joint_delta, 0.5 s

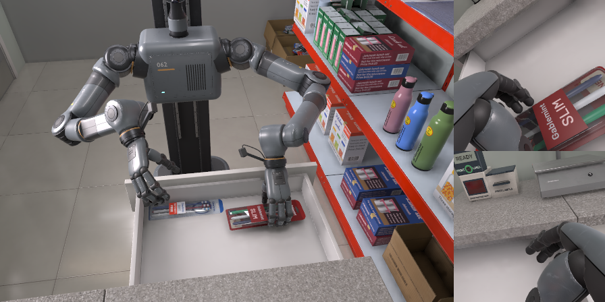R joints 43 44 -30 119 37 -73 95, 632 -58 206, 24 67 -70, 94 -33 0, 85, tips 17 -4 124, 28 97 125, 6 97 124, -17 97 121. L joints 46 66 -39 96 -124 65 -136, 628 222 41, 3 -7 -100, -100 -9 -2, 75, tips 17 -2 124, 28 -92 125, 6 -94 125, -17 -95 121. Torso joints 460. Camera 1273 8 863, -75 10 -66, 13 99 0

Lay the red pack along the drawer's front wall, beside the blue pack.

R500500500500499499500499t500500500i500499500m500500500r500500500 L438552508564523453494485t501493501i500504501m500501500r499500500
